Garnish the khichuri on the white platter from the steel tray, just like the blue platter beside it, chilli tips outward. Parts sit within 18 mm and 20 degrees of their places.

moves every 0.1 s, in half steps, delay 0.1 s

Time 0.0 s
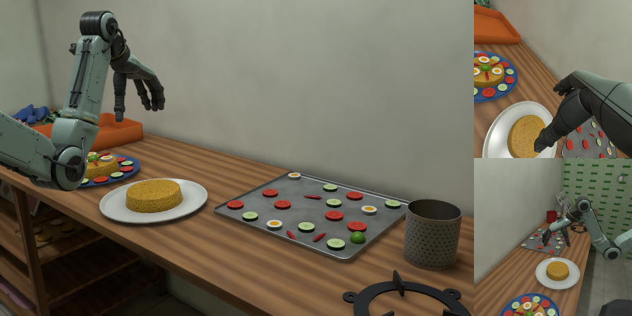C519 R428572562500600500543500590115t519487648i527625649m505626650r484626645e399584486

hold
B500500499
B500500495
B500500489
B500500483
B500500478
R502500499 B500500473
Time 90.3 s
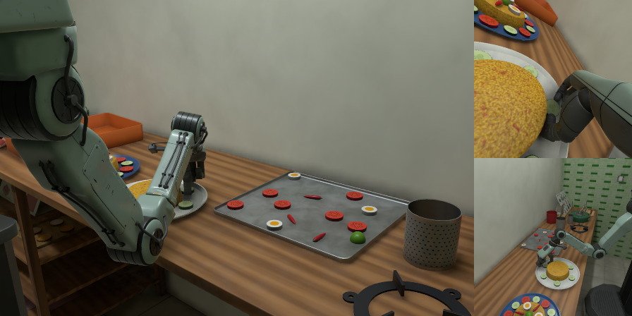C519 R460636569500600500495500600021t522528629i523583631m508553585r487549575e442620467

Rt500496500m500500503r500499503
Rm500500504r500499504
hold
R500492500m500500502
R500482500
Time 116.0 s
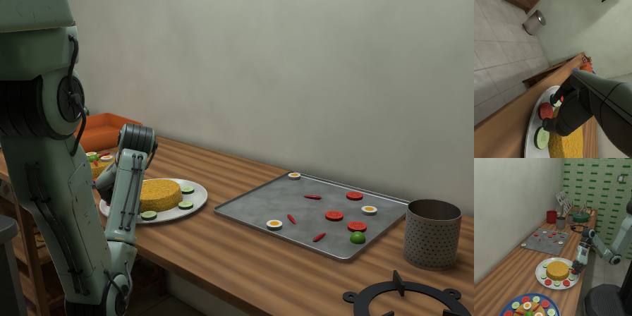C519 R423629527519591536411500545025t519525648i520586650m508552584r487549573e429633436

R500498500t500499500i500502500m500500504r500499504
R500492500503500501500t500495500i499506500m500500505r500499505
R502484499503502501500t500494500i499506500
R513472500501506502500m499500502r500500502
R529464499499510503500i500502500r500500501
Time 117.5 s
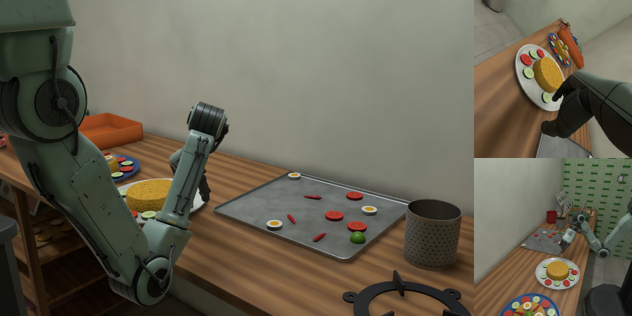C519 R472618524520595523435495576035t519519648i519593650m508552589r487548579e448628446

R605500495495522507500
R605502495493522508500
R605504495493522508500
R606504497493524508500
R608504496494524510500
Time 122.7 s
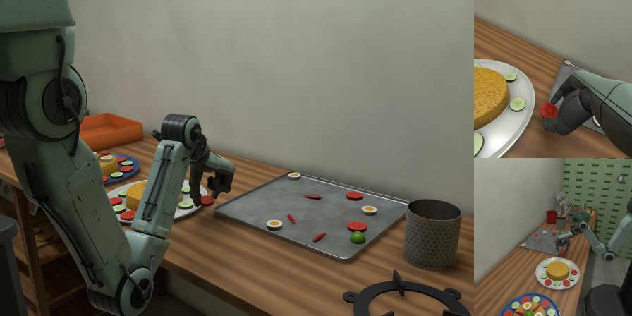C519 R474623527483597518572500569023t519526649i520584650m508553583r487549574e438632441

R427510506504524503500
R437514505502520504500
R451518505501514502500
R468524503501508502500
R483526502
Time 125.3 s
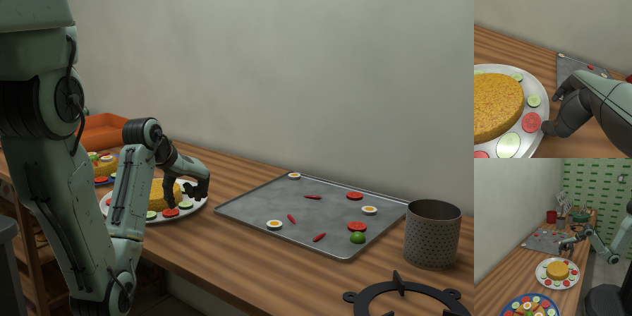C519 R464624527487597521585500552035t519519649i520593650m508553589r487548579e431633438

R603494478494498497500
R605496477495500496500
R604496475495500496500
R604498475495500494500
R605498477495500494500
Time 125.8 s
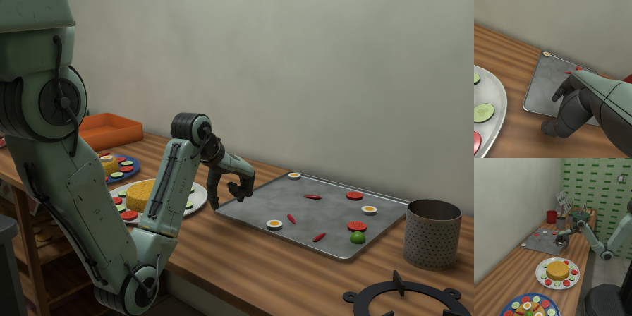C519 R493623520489598516585500553035t519519649i520593650m508553589r487548580e442631442

R603500478494500497500
R603502478494500497500
R605500477495500494500
R605500477495500494500
R603502476495500494500
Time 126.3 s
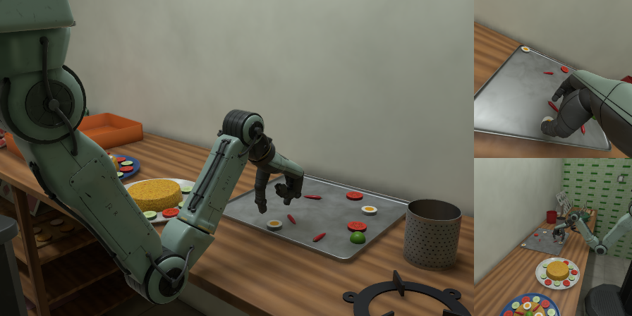C519 R523623513492599510584501554035t519519649i520593650m508553589r487548580e456626445

R603502478495498494500
R605502477495498496500
R603504478495500496500
R599506478495500494500
R594506481495500494500
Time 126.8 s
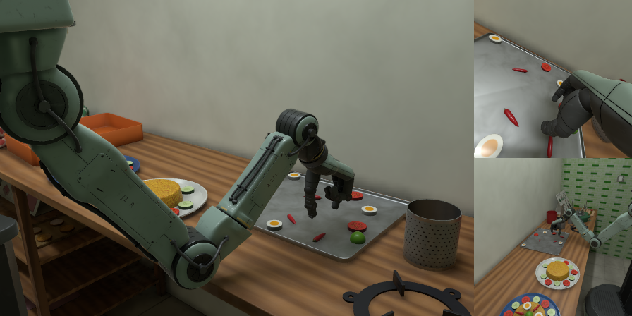C519 R552624507495600505583501555035t519519649i520593650m508553589r487548580e472619446

R579508484495500494500
R559512488496500493500
R533514494497500495500
R513514500498500496500
R504510503498500496500
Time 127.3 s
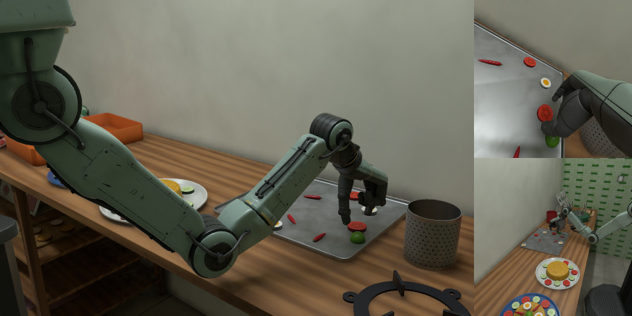C519 R569627503499600501583501556035t519519649i520593650m508553589r487548580e481613446

hold
R498500501
hold
R498502501t500502500i499499500
R500514500t500505500i499495500
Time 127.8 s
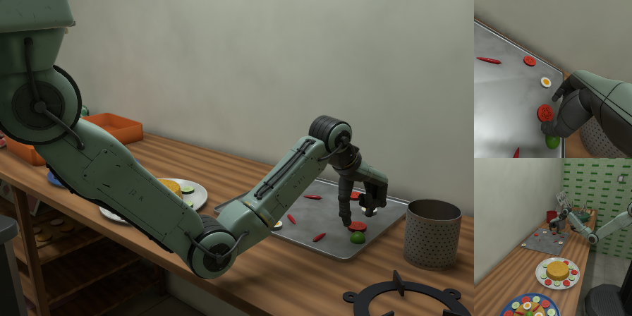C519 R569628503500600500583500556035t519519649i520593650m508553589r487548580e481613446

R499526498t500505500i500495500
R499524498t500505500i500495500
R500514500t500504500i500495500
Rt500504500
Rt500504500i500495500
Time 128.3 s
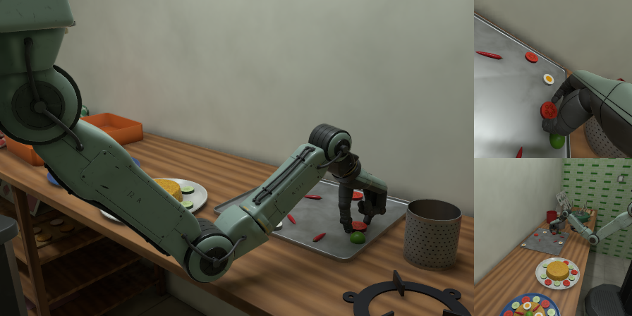C519 R569632503500600500583500556027t519524649i519587650m508553589r487548580e479615445

Rt500504500i500495500
Rt500502500i500498500
Rt500503499i500497499m500500497r500500497
Rt501505499i501495499m500500496r500500496
R498500501
R498494501m500500496r500501497
R495486503500498500500
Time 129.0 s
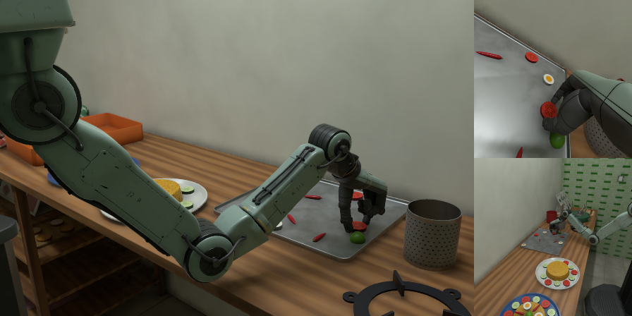C519 R569632503500600500583500556023t520526649i520585650m508553586r487548576e479615445

R479478511500494500500
R457478522500488500500
R436482533500480500500
R420486541500476500500
R410488544498474501500
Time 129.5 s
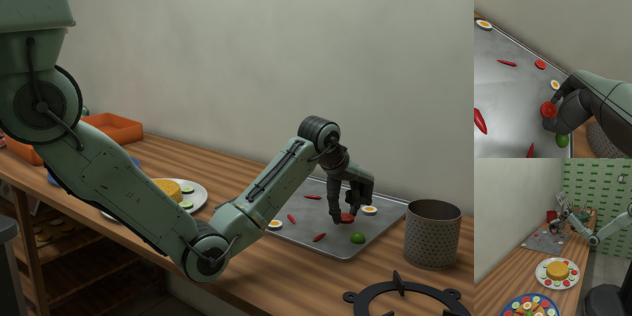C519 R560628507501600500577499563023t520527649i520585650m508553583r487549574e477616446

R405490547499472503500
R404490550501474502500
R402492550501474502500
R402494550501472502500
R404496550499472503500
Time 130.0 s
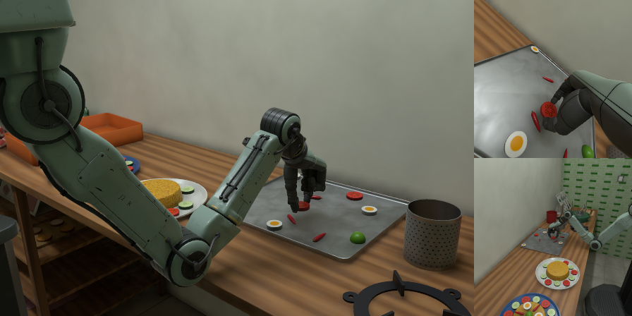C519 R534625520501600500560499580022t520527649i520584650m508553583r487549574e467620450

R404496550499474503500
R404496550500474500500
R403496548500474500500
R403496548501474502500
R402498550501472502500
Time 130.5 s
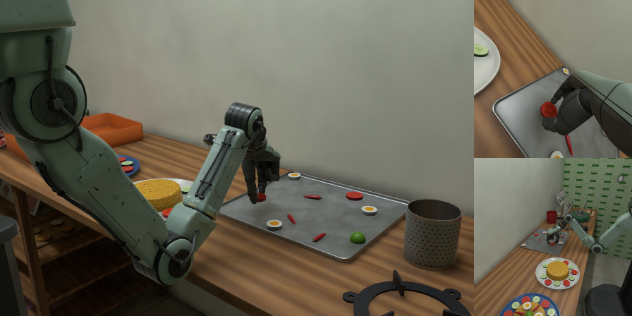C519 R507624534501600500537500593022t520527649i520584650m508553583r487549574e458622454

R404500550501472502500m500500499r500500499
R407502546501474502500
R410504544501474502500
R418506542501474502500
R429508537501474502500
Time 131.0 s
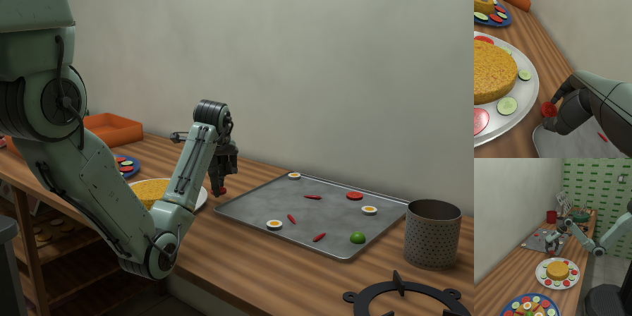C519 R481624547501600500513500599022t520528649i520584650m508553582r487549574e450622459

R441512530501478502500
R452514525501484502500
R468520517
R482524509500498500500
R495520503
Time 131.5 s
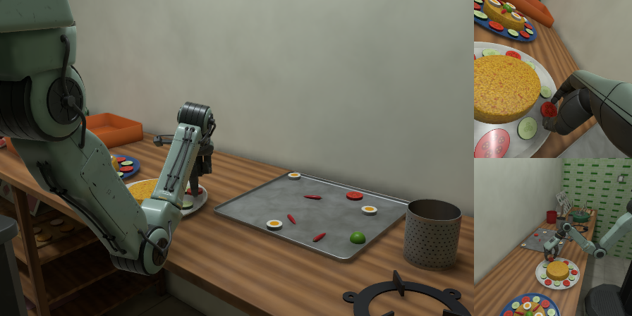C519 R465628555500600500495500600022t520528649i520584650m508553582r487549573e445622462

R500514500
R500508500
hold
hold
hold
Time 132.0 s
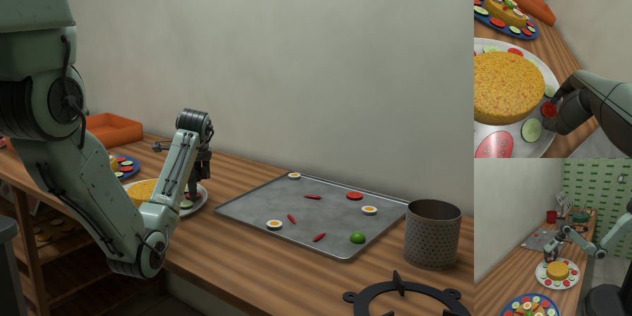C519 R465631555500600500495500600022t520528649i520584650m508553582r487549573e444623460

R500498500t500502500i500498500
R500496500t500499500i500500501
R500490500i500501500
R500486500t500499500
R500490500t500499500i500501499
Rt500499500i500502500
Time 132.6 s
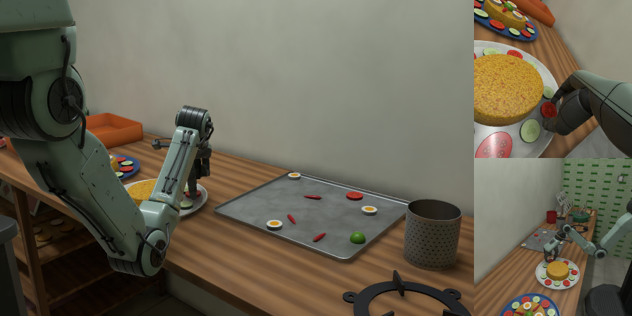C519 R465629555500600500495500600024t520526649i520585650m508553582r487549573e444623461

Rt500498500
hold
Ri500501500m500500503r500499503
R502498499t500499500i500501500m500500505r500499504
R502492499t500496500i500505500m500500506r500499505
R504486500t500494500i499506500m500500503
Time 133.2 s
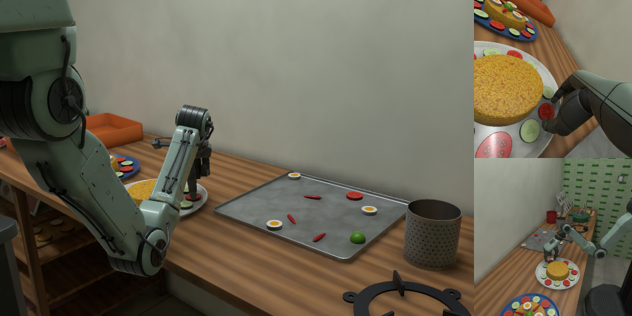C519 R465629555500600500495500600027t519524649i520587650m508552583r487549575e444622461

R521482498t500495500m500500503r500500502
R544480498500502500500
R565484496501504497500
R580490494500504496500
R594492494
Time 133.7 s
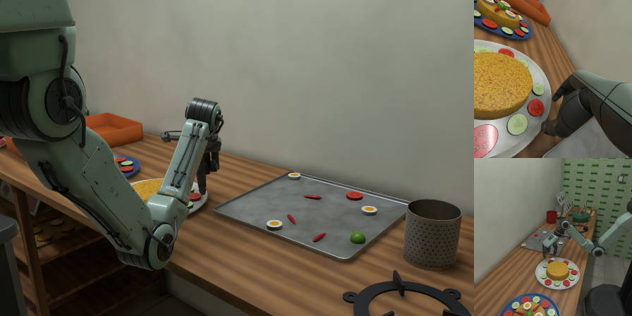C519 R474625555501600500497500600035t519519649i519594650m508552589r487548579e449620464

R601494495501504497500
R603496494500504496500
R603496494500504496500
R603498494500504496500
R605498493500504496500
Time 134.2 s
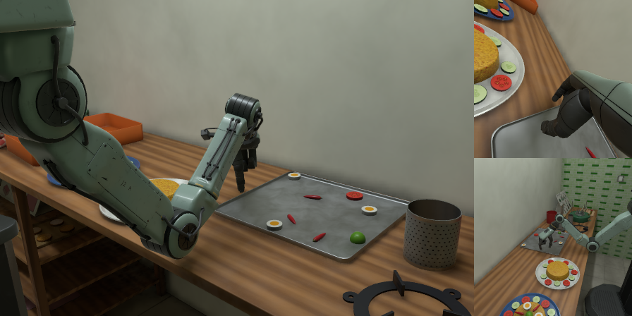C519 R501623553504600500500500600035t519519649i519594650m508552589r487548579e462614466

R605500493502504495500
R603500494502504495500
R600500493500504496500
R601500495500504496500
R603502494500504496500
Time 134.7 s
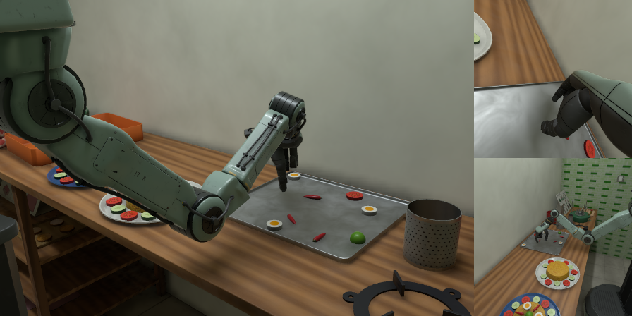C519 R530623551507600500503500600035t519519649i519594650m508552589r487548579e477605467

R603502494502504495500
R603502494502504495500
R601502495502506495500
R595504496
R584506497500504496500
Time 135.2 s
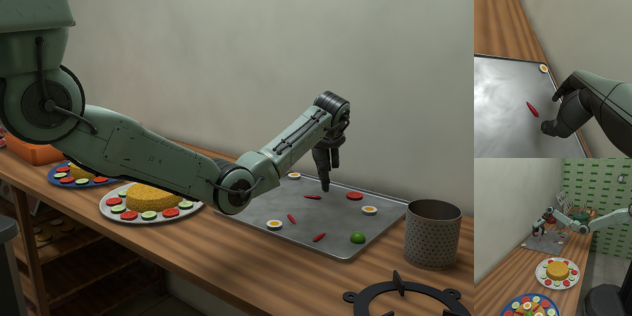C519 R559624550510600499507500600035t519519649i519594650m508552589r487548579e492590468

R572506496499504494500
R558508499501504493500
R538512499
R516516501500502496500
hold
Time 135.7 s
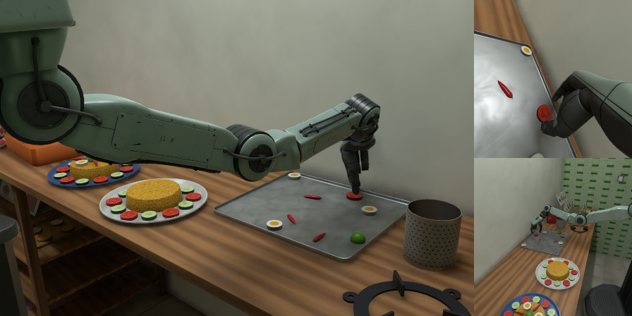C519 R577626548512599499510500599035t519519649i519594650m508552589r487548579e502574469

R497504504
hold
hold
R500516500t500503500i500499500
R500528500t500506500i500495500
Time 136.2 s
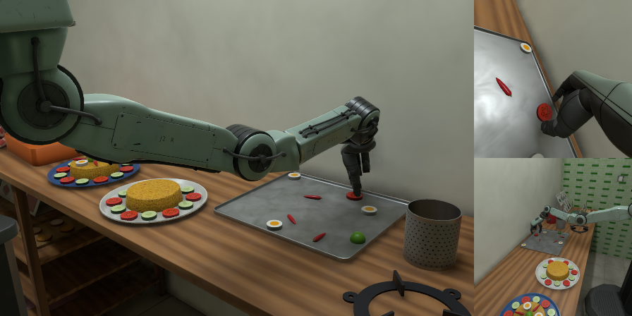C519 R578628549514599498511500599035t519519649i519594650m508552589r487548579e501575469

R498524501t500506500
R498512501t500505500i500495500
R500504500t500504500i500495500
Rt500503500i500495500
Rt500503500i501494500
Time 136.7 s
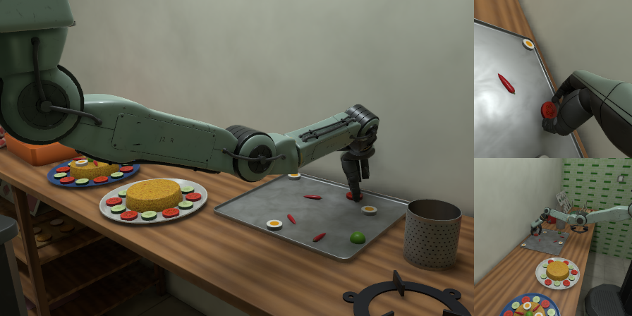C519 R577632549514599498511500599026t519525649i519589650m508552589r487548579e501575469

R500502500t500499500i500498500
Rt500503499i500496499m500500498r500500499
Rm500500497r500500497
R500500500t500505499i500495499m500500496r500500496
R500494500m500500496
R497484499m500500497r500501497
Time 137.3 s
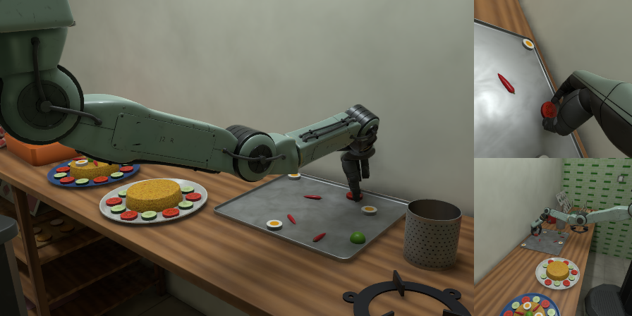C519 R578632549514599498511500599023t519527648i520585650m508552586r487548576e501575469

R483474502501494502500m500500497
R463472508501488502500
R440474515499482503500
R422480520499476503500
R410484522499474503500
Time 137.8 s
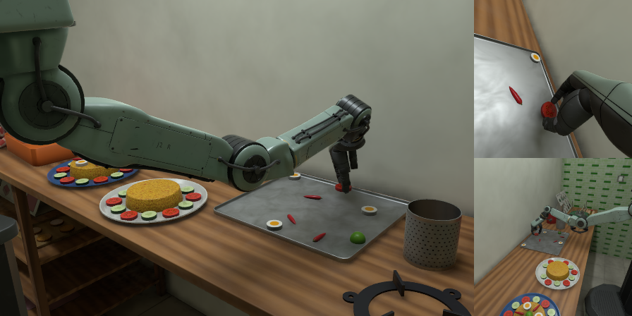C519 R568626551513599500500500600022t519527648i520585650m508552582r487549574e498580469

R401490522500474504500
R397492524498474505500
R397494524498474505500
R397496524498474505500
R397496524498472505500
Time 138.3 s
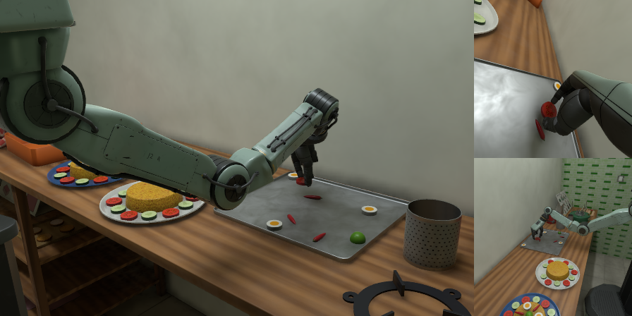C519 R541623557510599503476500597022t519527648i520584650m508552582r487549574e488591472

R398496525500472504500
R398498525500474504500
R398498525497474504500
R398498525497474504500
R398500525498474505500
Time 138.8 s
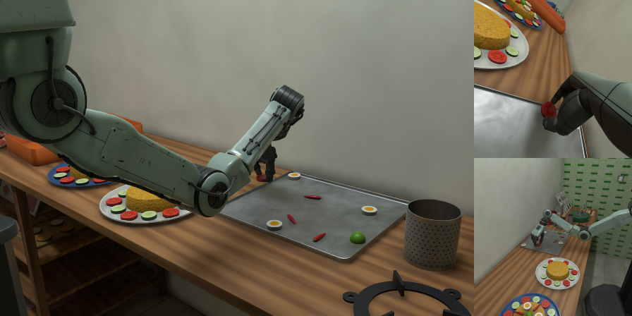C519 R512622564507600504452500588022t519528648i520584650m508552582r487549574e477597476

R397500524498474505500
R399500523497474504500
R398502525497474504500
R398504525497474504500
R400504525497474504500
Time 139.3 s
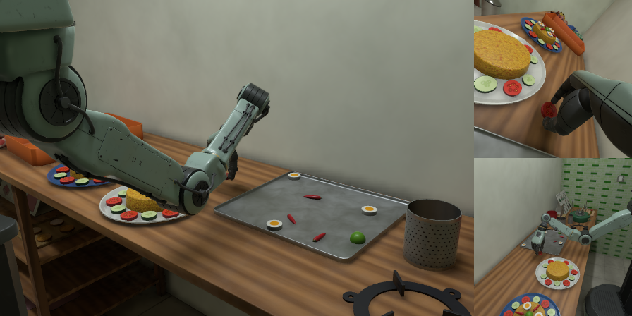C519 R484623571503600503432500573022t519528648i520584650m508552582r487549574e467599482

R404504523497474504500
R410506522499474503500t501503500i500497500
R420508519499474503500
R430510516496476502500
R440512515496480502500t501504499i500496499
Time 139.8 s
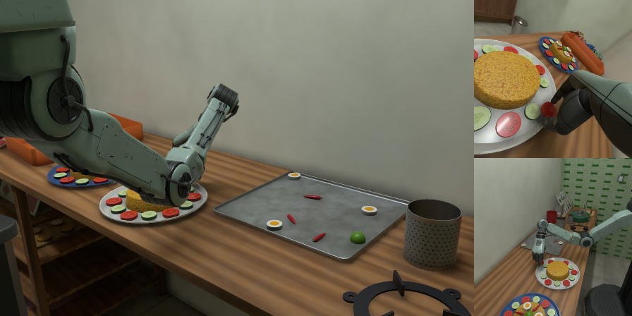C519 R461624576501600502417500556021t520528648i520584650m508552582r487549574e457597489

R450516512499486503500
R468522508501492502500
R484524504
R494520501
R498512501
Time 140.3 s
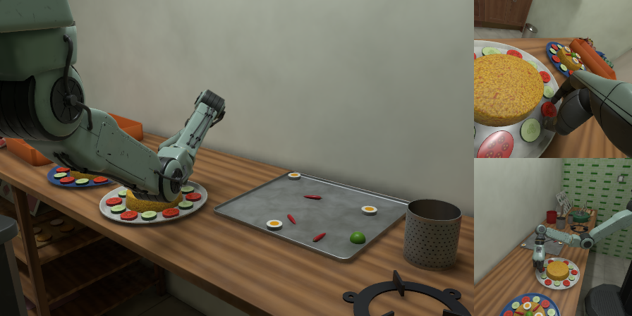C519 R449630579500600500411500546021t520528648i520584650m508552582r487549574e452596492

R500506500
hold
hold
hold
R500498500t500502500i500498500
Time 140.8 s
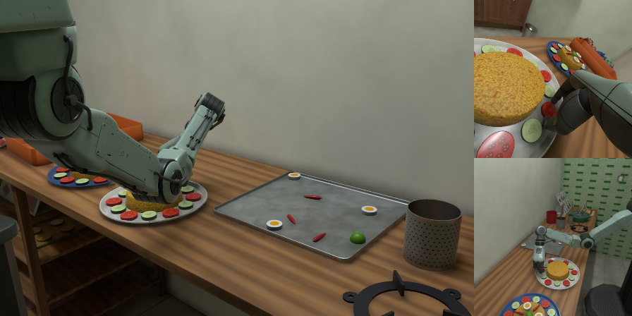C519 R449631579500600500411500546021t520528648i520584650m508552582r487549574e451596491

R500496500t500499500i500501500
R500490500
R500486500t500499500i500501500
R500490500t500499500i500501500
R500496500t500499500i500501500
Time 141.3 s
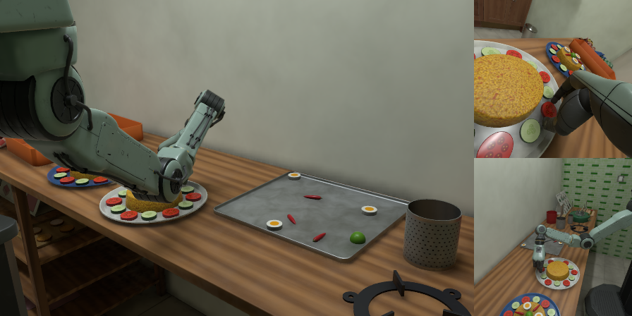C519 R449629579500600500411500546023t520527648i520586650m508552582r487549574e452596492

Rt500498500i500502500
hold
Rt499500500i500499500m500500504r500499503
R502492499i500499500m500500505r500499504
R506484495m500500506r500499505
R522482482500506500500m500500503r500500503
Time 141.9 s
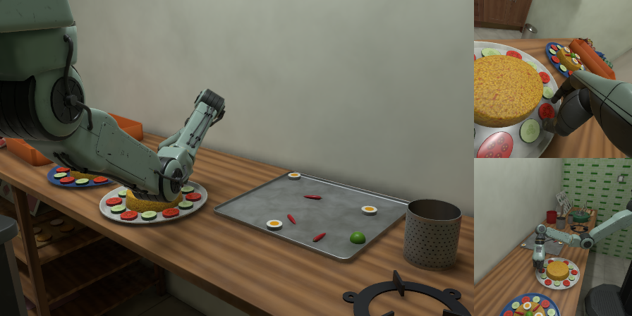C519 R449628579500600500411500546025t520526648i520586650m508552585r487548576e452596492

R540484468500514500500m500500502
R559486454500520500500t500499500r500500501
R574488444498524501500m500501501
R582492437498526501500
R585496434500526500500
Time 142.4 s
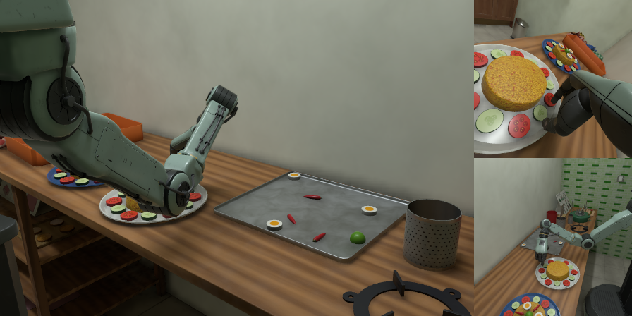C519 R462624569500600501419500558025t519526648i520587650m508552589r487548579e457602484

R587498433500528500500
R589498432497528499500
R587498433497526499500
R587498433498526501500
R587498433498526501500
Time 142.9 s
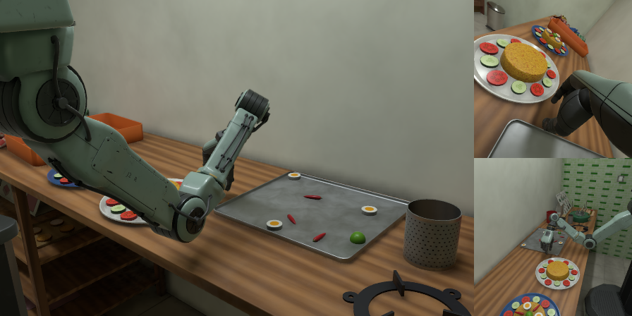C519 R486623551500600501437499577025t519525648i520587650m508553589r487548580e465609470

R589500432499526498500
R587500433499526498500
R587500433499526498500
R587500433497526499500
R587500433498526501500
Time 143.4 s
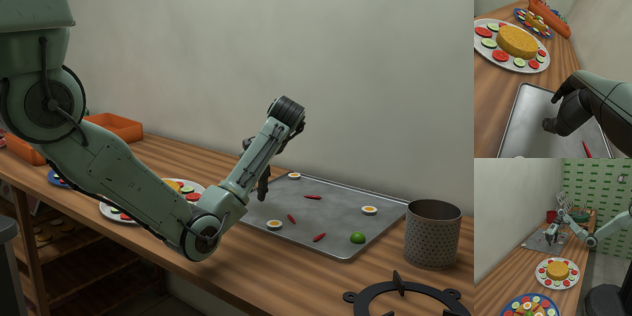C519 R510623532500600501458499591025t519525648i520587650m508553589r487548580e474612458

R588500434500526500500
R587502433499526498500
R587502433499528498500
R587502433499528498500
R587502433499526498500
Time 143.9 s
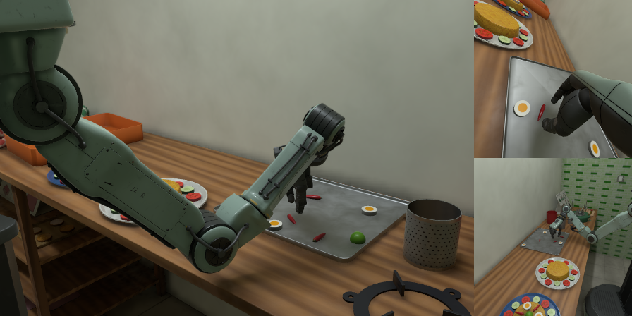C519 R534623513500600501483499598025t519525648i520587650m508553589r487548580e482612448

R587504433499526498500
R583506435500526500500
R579506439500526500500
R566506450499528498500
R551508460499526498500
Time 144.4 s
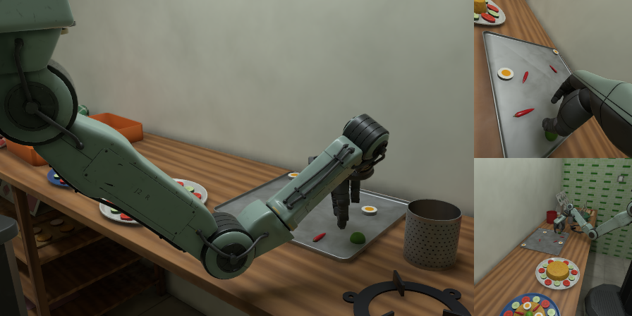C519 R558625495499600501508499600025t519525648i520587650m508553589r487548580e490609438

R530514475499522498500
R513514491499516498500
R502508499499508498500
hold
hold
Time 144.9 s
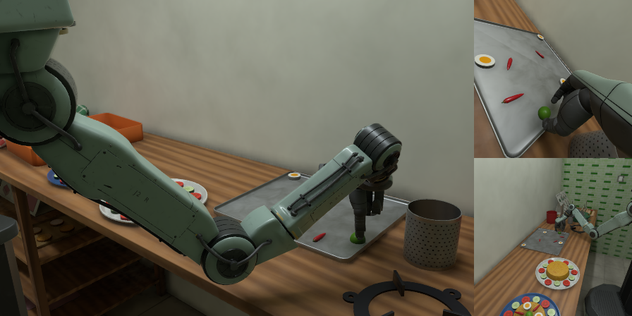C519 R566627489500600501526500597025t519525648i520587650m508553589r487548580e490610435

hold
R498516501t500501500i500498500
R498530501t500504500i500495500
R498526501
R500512500t500504500i500495500
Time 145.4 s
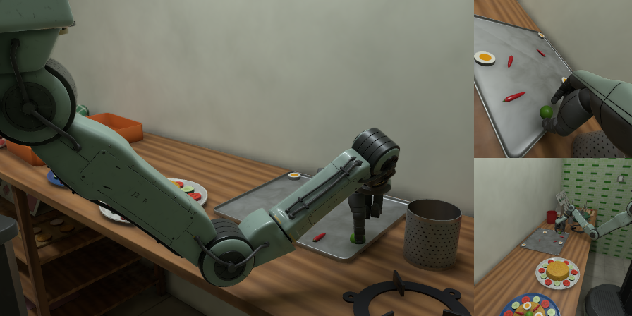C519 R566630489500600500526500597025t519526648i520586650m508553589r487548580e489611435

Rt500503500i501495500
Rt500503500i501495500
R500500500t500503500i501495500
Rt500499500i500499500
Rt500502500i500496499m500500499r500501499
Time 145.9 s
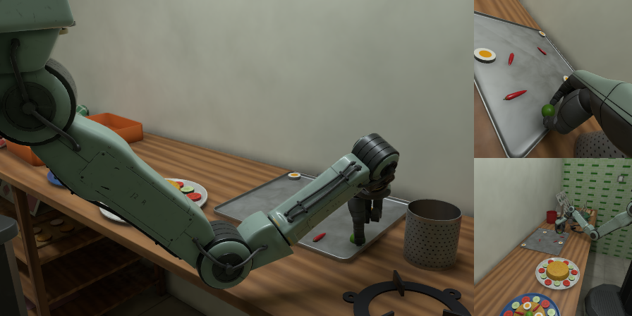C519 R566632489500600500526500597016t519530648i521578650m508553589r487548580e488611435

Rm500500496r500500497
Rt500505499i500496499r500500496
Rm500500496
Rm500500497r500501497
R498492501
R493484504m500500498r500501498
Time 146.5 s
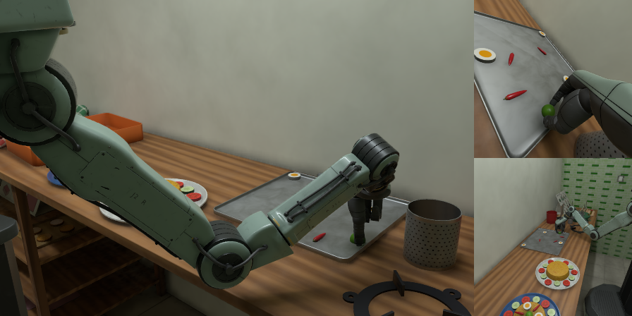C519 R566632489500600500526500597015t519531648i521577650m508553584r487548575e488611435

R477478512
R457480522
R433482532
R417484540
R409484547
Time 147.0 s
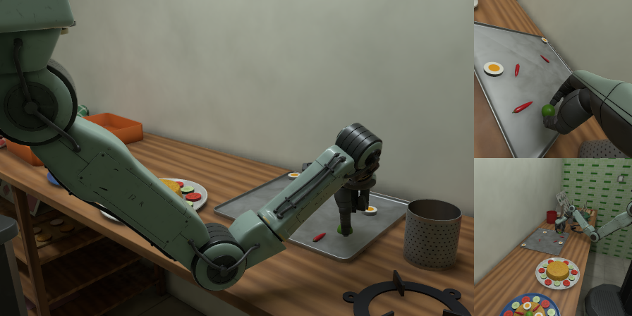C519 R556627493500600500526499597015t519531648i521577650m508553582r487549573e484614437

R404486550
R401488549
R401488549
R404490550
R404490550
